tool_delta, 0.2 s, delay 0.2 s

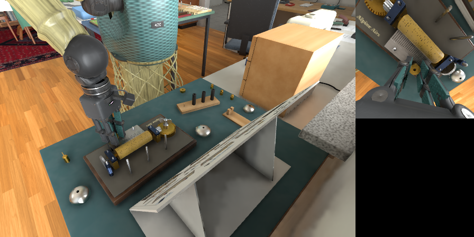R -189 393 386, 2 100 -1, -34 0 -94, 22. Base. Camera 470, 0 65 76, 100 1 0

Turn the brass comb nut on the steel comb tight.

R499500499499499603492 B500500500
